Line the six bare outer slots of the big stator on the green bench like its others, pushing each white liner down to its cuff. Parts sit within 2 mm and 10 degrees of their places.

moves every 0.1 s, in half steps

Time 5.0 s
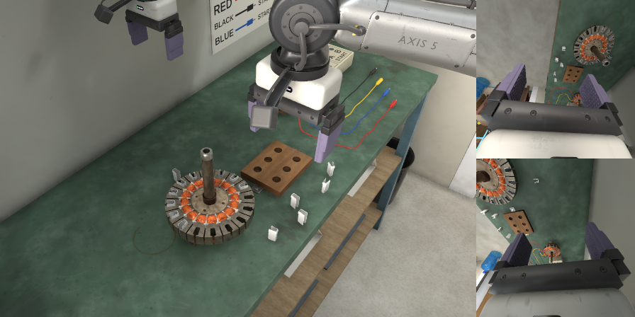C543 R459610451500600500422500562094e492579524 L519596361500600500422500562094e600555351

hold
B500503498
B500510494
B500521488
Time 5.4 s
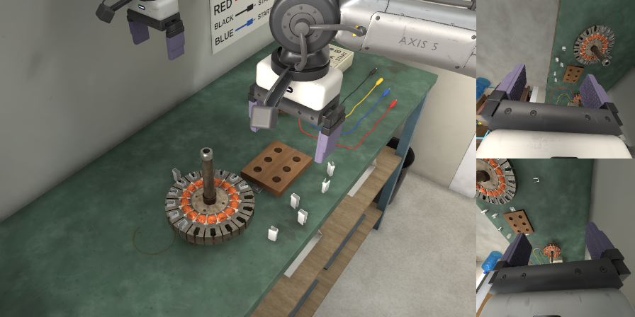C543 R460610451500600500422500563094e493579524 L519596361500600500422500563094e600555350

B500533481
B499543475
B498552470
B497559466
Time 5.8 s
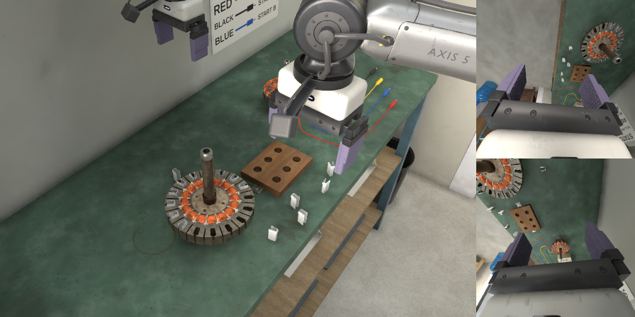C543 R474610450500600500427500568094e510579521 L527596356500600500427500569094e605555340

B495565462
B493568460
B491570459
B489569460
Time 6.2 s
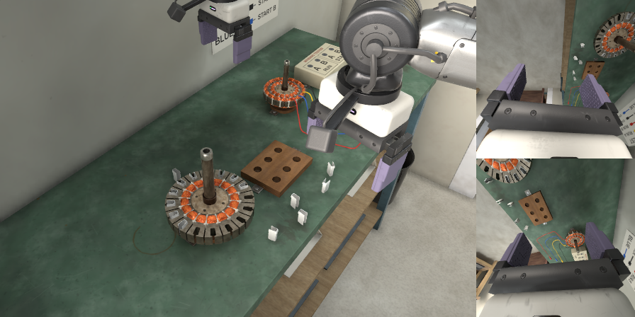C543 R497610448500600500435500576094e540579515 L538596349500600500436500576094e614555324

B488567460
B487563462
B485557465
B485549470
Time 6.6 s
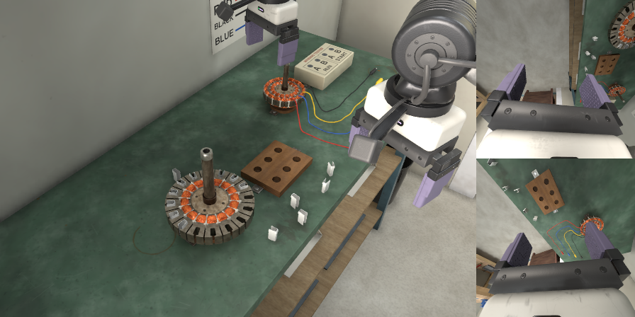C543 R520610447500600500444500583094e570579508 L550596344500600500444500583094e623555311

B488541475
B490532480
B492522486
B496512493
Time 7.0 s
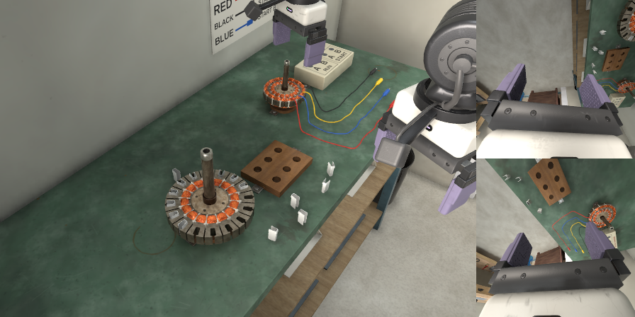C543 R532610447500600500448500586094e587579504 L557596342500600500448500586094e628555304

hold
hold
hold
hold
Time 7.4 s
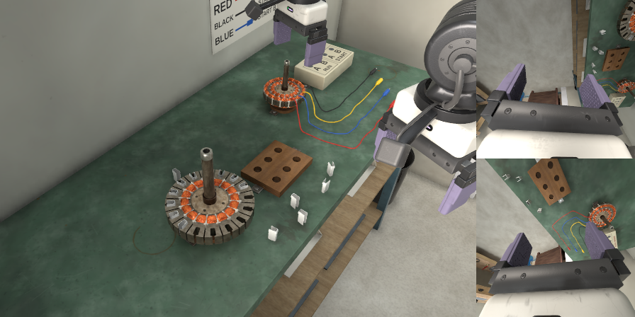C543 R532610446500600500448500586094e588579503 L556596341500600500448500586094e628555303

hold
hold
hold
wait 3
R500498500e497508500 L500498500e498506499
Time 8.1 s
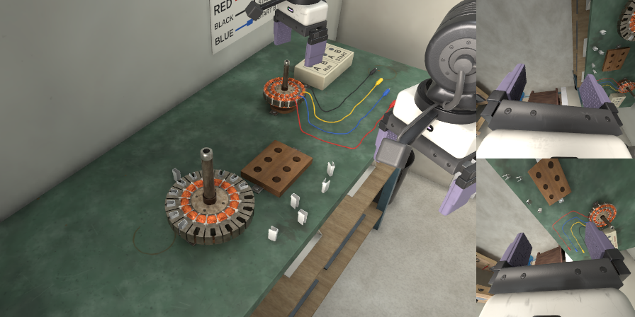C543 R532610446500600500448500586094e588579503 L556596341500600500448500586094e628555303

Re494512501 Le497508498
hold
Re494512501 Le497508498
Re494516501 Le497512498
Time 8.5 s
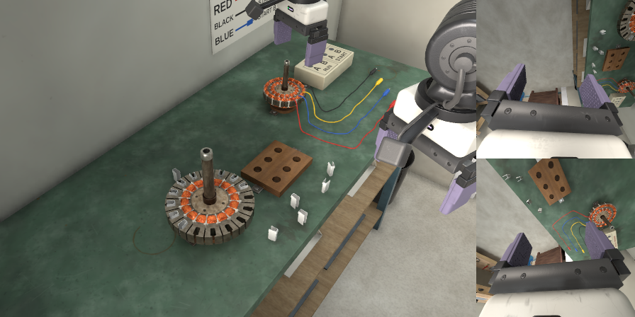C543 R532609446500600500448500586094e587581503 L556595341500600500448500586094e628556302

Re493520500 Le498516496
Re493518500 Le495512497
Re490520500 Le495516497
Re490522500 Le495516497
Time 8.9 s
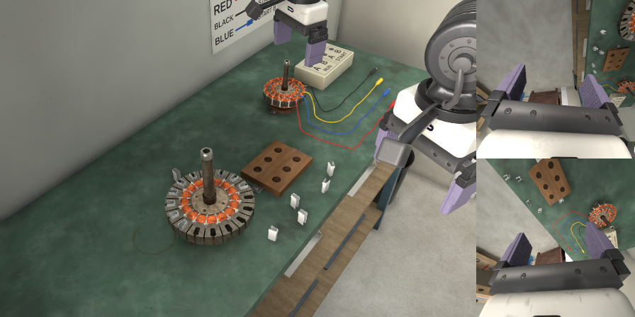C543 R532610446500600500448500586094e586585503 L556596341500600500448500586094e627559302

Re488524499 Le495518497
Re488526499 Le493518495
Re487526498 Le493520495
Re484526501 Le493520495
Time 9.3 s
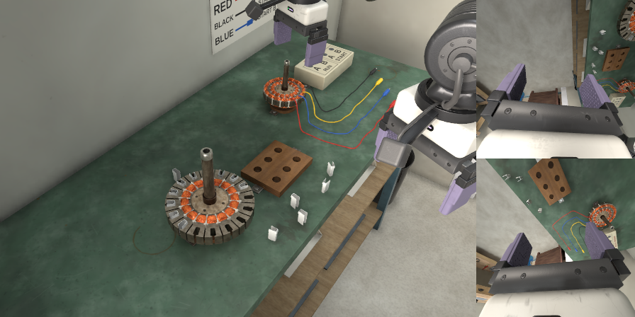C543 R532610446500600500448500586094e584590503 L556596341500600500449500586094e626563301

Re482522505 Le492520497
Re476514513 Le492522497
Re473506518 Le492522497
Re472502519 Le491522499
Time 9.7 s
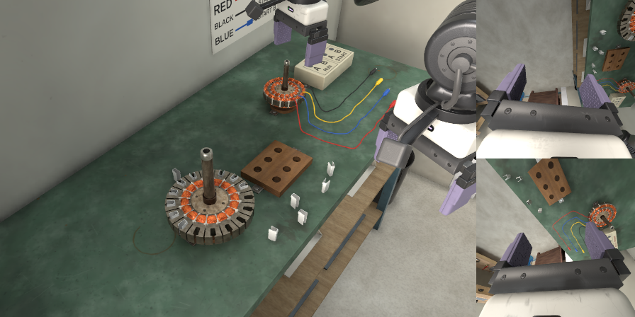C543 R532610446500600500448500586094e579593506 L556596341500600500448500586094e625568300

Re472500519 Le491522499
Re473502518 Le491522499
R500498500e474502516 Le491522499
Re474500516 Le491522499
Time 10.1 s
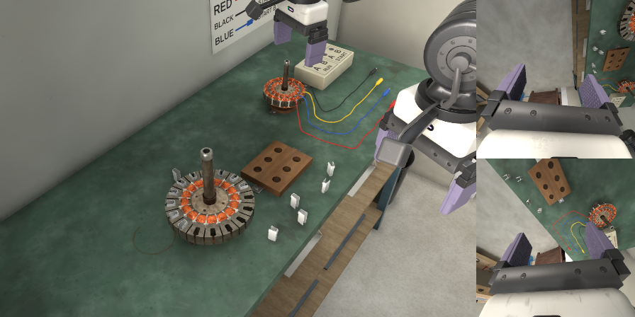C543 R532609446500600500448500586094e574594509 L556596341500600500448500586094e623572300

Re475500514 Le490522500
Re478502514 Le490520500
Re479502512 Le490520500
Re480502511 Le490520500
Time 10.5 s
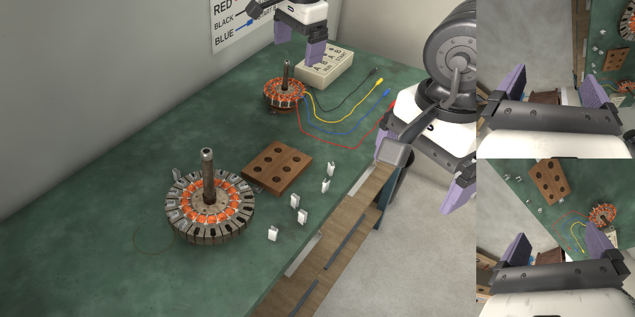C543 R532609446500600500448500586094e569594512 L556596341500600500448500586094e621577299

Re481504509 Le490520500
Re483504507 Le490518500
Re483504507 Le491516499
Re483504507 Le492510497
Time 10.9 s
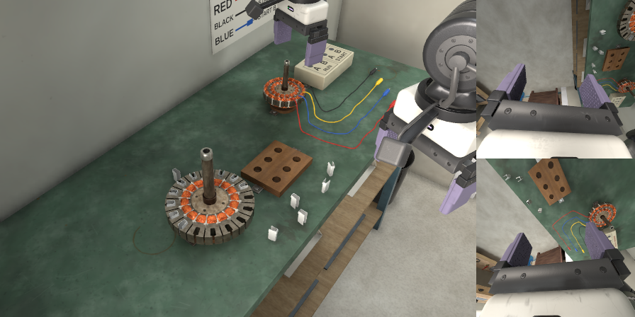C543 R532609446500600500448500586094e565595514 L556596341500600500448500586094e619581299

Re484504506 Le493506495
Re487504505 Le493504495
Re487502505 Le495504497
Re487504505 Le495504497
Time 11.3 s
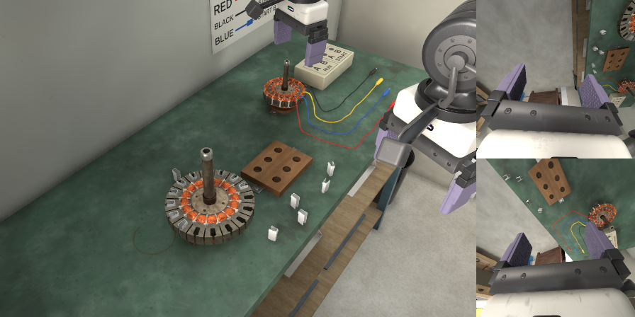C543 R532609446500600500448500586094e562595515 L556596341500600500449500586094e618582298

Re488504504 Le495502497
Re489504502 Le497502498
Re490504503 Le497502498
R500502500e490504503 Le498504499
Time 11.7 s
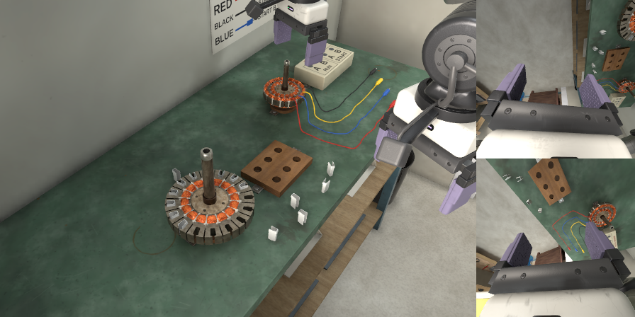C543 R532609446500600500448500586094e560596515 L556596341500600500448500586094e617582298

Re492506501 Le497504500
Re493502503 Le497502500
Re493502503 Le499502502
Re494506501 Le500504503
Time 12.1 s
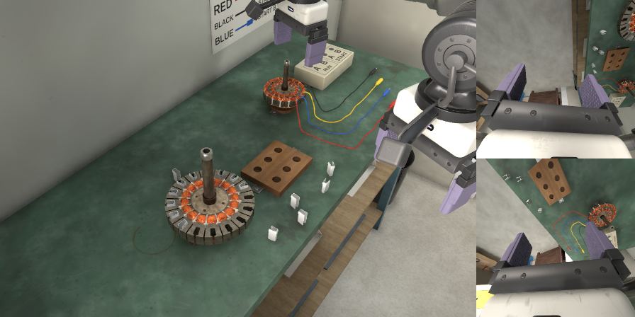C543 R532609446500600500448500586094e558597516 L556596341500600500448500586094e617583298

Re494508498 Le500504503
Re494508498 Le499504504
Re496510499 Le499506504
Re497508498 Le501504506
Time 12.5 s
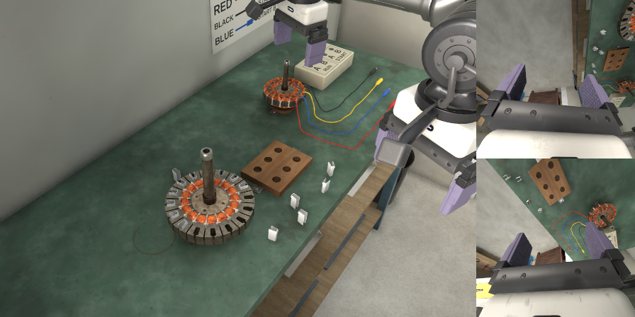C543 R532609446500600500448500586094e557599515 L556596341500600500448500586094e617584299

Re498504499 Le502502504
R500502500 L500502500
Re500500500 Le500502503
Re502500501 Le500502503
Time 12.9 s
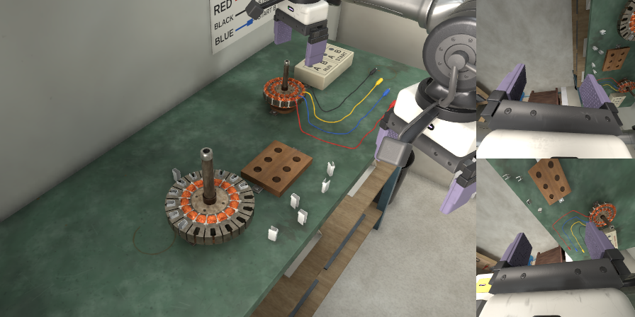C543 R532609446500600500448500586094e556599515 L556595341500600500448500586094e617584299

Re500504500 Le502504504
L500500500
Re500502500 Le500502503
hold
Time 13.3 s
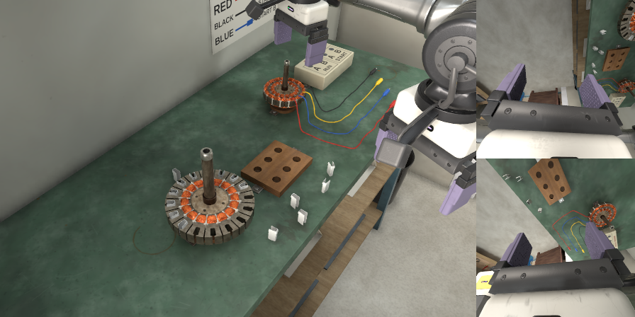C543 R532609446500600500448500586094e556599515 L556596341500600500448500586094e617585300

Re502502501 Le502502501
R500502500
hold
hold
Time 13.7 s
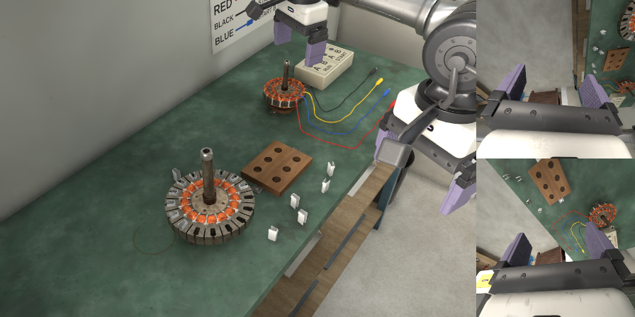C543 R532610446500600500448500586094e556600515 L556596341500600500448500586094e618585300

hold
hold
R508524499500494500460
R519550494500486500460
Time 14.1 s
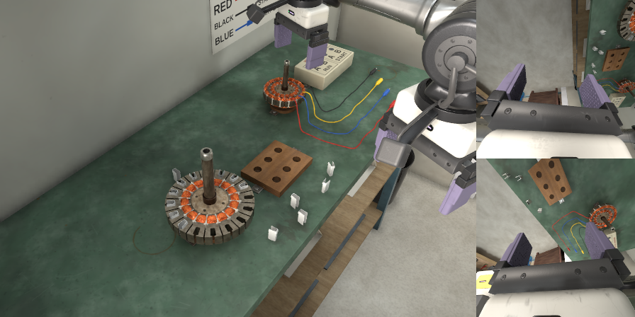C543 R533613446500600500446500584094e557600516 L556596341500600500448500586094e618585300

R532578489500470500460
R542592485500456500500
R550600484500444500460
R554598482500438500460
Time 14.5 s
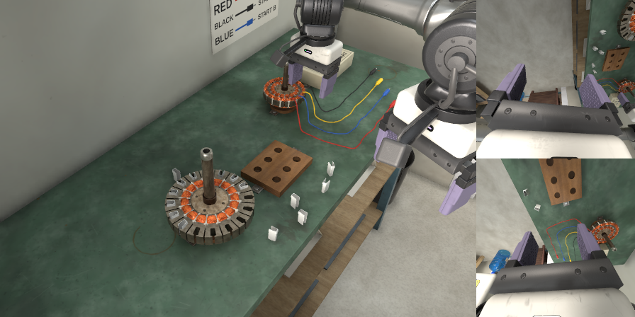C543 R542632443500600500422500562064e560604520 L556596341500600500448500586094e618585300

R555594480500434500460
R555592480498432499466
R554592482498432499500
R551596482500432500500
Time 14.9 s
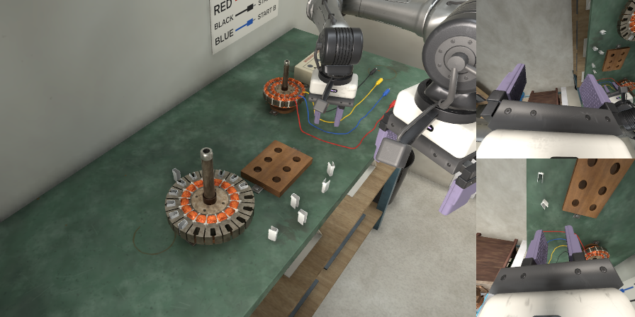C543 R553651439500600500402500518028e561609520 L556596341500600500448500586094e618585300

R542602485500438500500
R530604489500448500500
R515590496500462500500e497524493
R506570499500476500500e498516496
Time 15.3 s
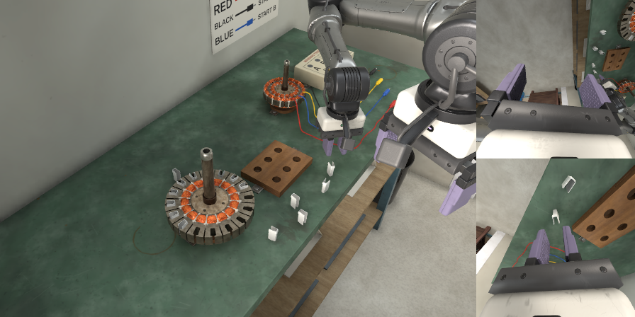C543 R558671437500600500401500484026e560616518 L556596341500600500448500586094e618585300

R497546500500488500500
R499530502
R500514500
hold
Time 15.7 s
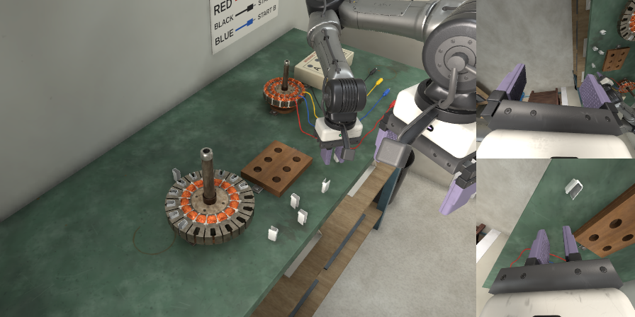C543 R558676437500600500402500481026e560618518 L556596341500600500448500586094e618585300

hold
hold
hold
R485496482500496500500
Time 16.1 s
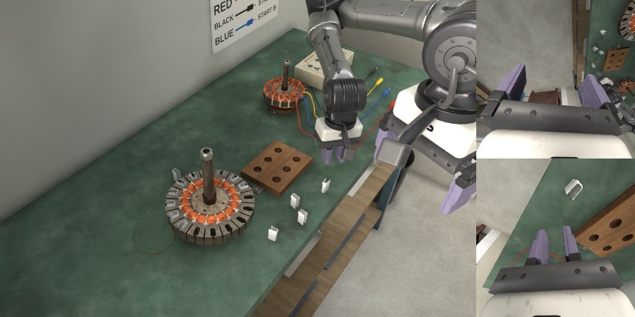C543 R558676437500600500402500481026e560618518 L556596341500600500448500586094e618585300

R469494464500490500500
R452490439500480500500
R440490426499470502500
R434492417499460502500
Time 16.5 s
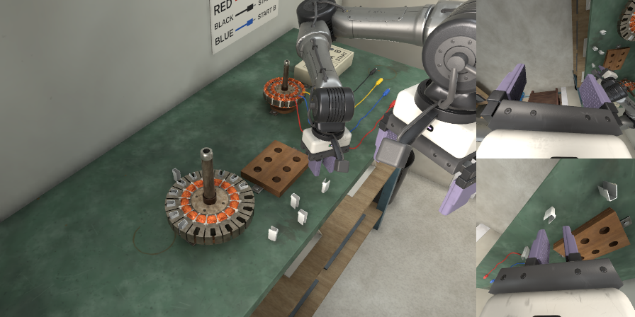C543 R548675424500600500406500465026e553621508 L556596341500600500448500586094e618585300

R435492415500454500500
R433492414500448500500e458504414
R432492416500448500500
R432494416499450502500
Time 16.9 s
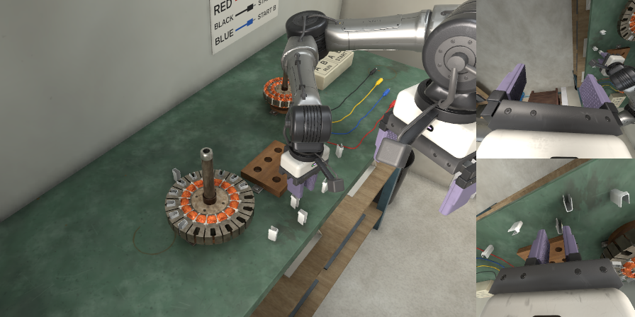C543 R534673407501600500425501434026e544623490 L556596341500600500448500586094e618585300

R432496416499452502500
R435498418499458502500
R441498424500466500500
R456506445500478500500
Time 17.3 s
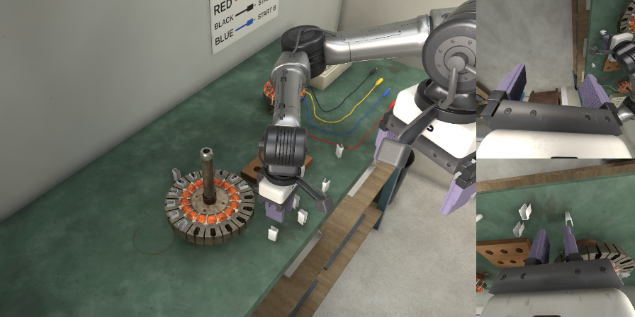C543 R521672390501600500446501416026e539624472 L556596341500600500448500586094e618585300

R471514465499488502500
R486520485500494503500
R495520497
hold
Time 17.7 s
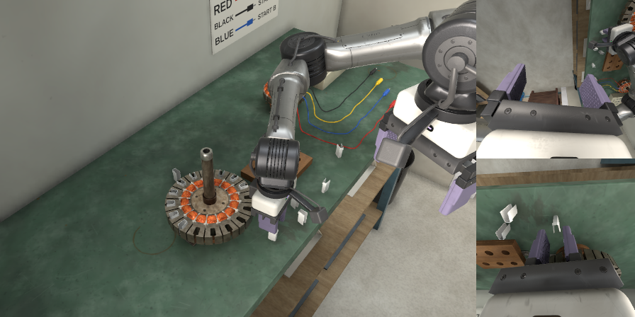C543 R518676387500600500450500413026e539625466 L556596341500600500448500586094e618585300

R500504500
R500500500
hold
R500502500498500499497
R498512499
R498522499
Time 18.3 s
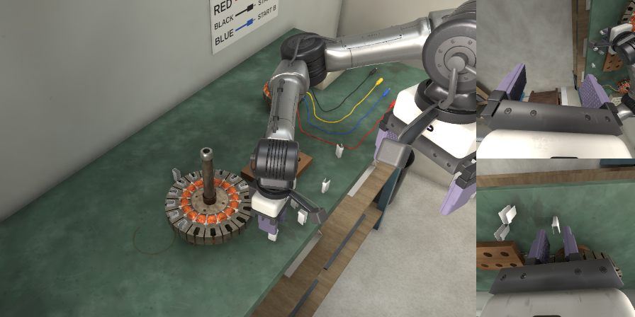C543 R518677387500600500450500414026e539626466 L556596341500600500448500586094e618585300

R500524497
R501518498
R500510500500500500497
R500506500
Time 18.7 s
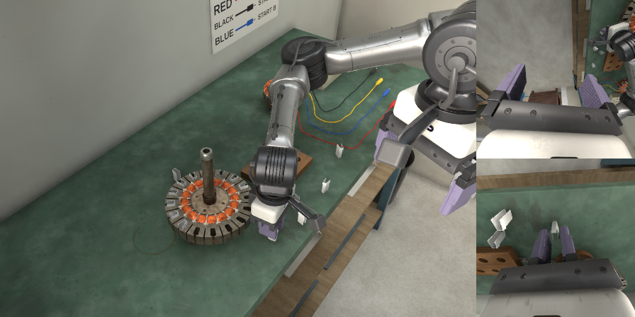C543 R518681387500600500450500414020e540628466 L556596341500600500448500586094e618585300

hold
hold
R500500500500500500497
hold
